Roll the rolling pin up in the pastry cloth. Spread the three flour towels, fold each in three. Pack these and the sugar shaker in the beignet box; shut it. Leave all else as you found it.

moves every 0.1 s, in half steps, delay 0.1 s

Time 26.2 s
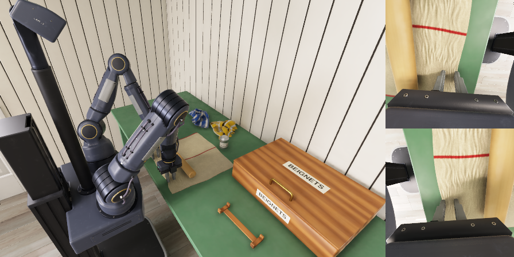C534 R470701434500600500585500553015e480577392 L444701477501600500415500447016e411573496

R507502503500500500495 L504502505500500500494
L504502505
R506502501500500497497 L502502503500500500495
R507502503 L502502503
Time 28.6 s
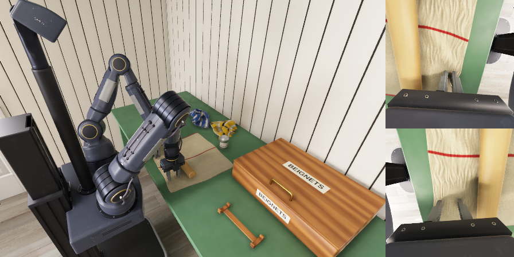C534 R473700436500600500585500553038e482578391 L446701478501600500415501447009e412574496

R498506501
R498504501
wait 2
R496494498
R495486496
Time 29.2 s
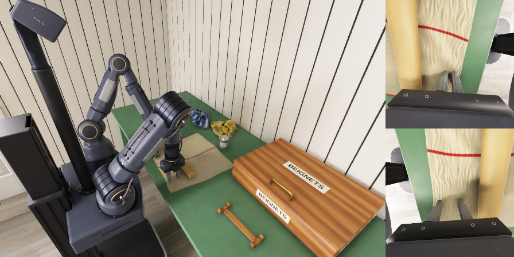C534 R473701436500600500585500553038e482578391 L446701478501600500415501447009e412574496

R488488494 L497502500501500502497
R483494490
R487502492
R495506496
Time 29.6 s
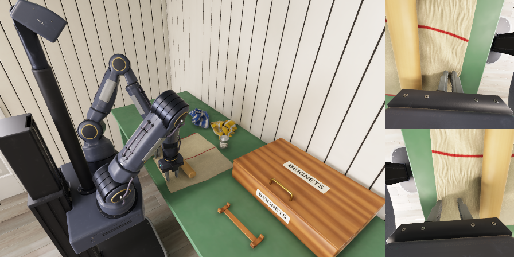C534 R471699435500600500585500553038e480577390 L446701478500600501415500447009e412574496

R497506500
R499506498
R499508498
R499508498
